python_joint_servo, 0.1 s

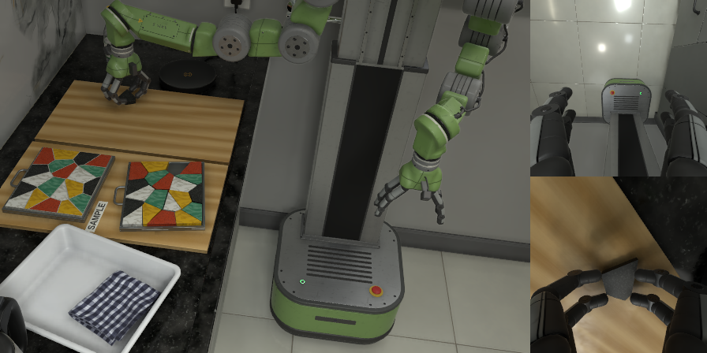R joints 94 13 57 29 139 121 -97, 46 -712 20, 0 0 -100, -78 62 0, 40, tips 19 -28 131, 18 28 130, -18 23 131, -18 -23 131. L joints -22 -35 69 78 122 146 -127, 380 77 26, 0 0 -100, 0 -100 0, 126, tips 18 74 147, 18 -74 147, -18 -74 147, -18 74 147. Torso joints 710. Base. Camera 1402 -227 978, -75 -4 -66, -11 99 7
right.servo_j([1.637, 0.218, 0.988, 0.506, 2.418, 2.112, -1.689])
right.gripper.move(0.040)
right.move_thumb(0.019, -0.028, 0.131)
right.move_index(0.018, 0.028, 0.130)
right.move_middle(-0.018, 0.023, 0.131)
right.move_ring(-0.018, -0.023, 0.131)
left.servo_j([-0.379, -0.616, 1.202, 1.363, 2.121, 2.547, -2.212])
left.gripper.move(0.126)
left.move_thumb(0.018, 0.074, 0.147)
left.move_index(0.018, -0.074, 0.147)
left.move_middle(-0.018, -0.074, 0.147)
left.move_ring(-0.018, 0.074, 0.147)
torso.move(0.710)
base.move(0.000, 0.000, 0.000)

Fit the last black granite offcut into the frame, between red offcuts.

right.servo_j([1.637, 0.220, 0.986, 0.506, 2.419, 2.111, -1.689])
right.gripper.move(0.025)
right.move_thumb(0.018, -0.024, 0.129)
right.move_index(0.018, 0.022, 0.128)
right.move_middle(-0.018, 0.017, 0.128)
right.move_ring(-0.018, -0.016, 0.128)
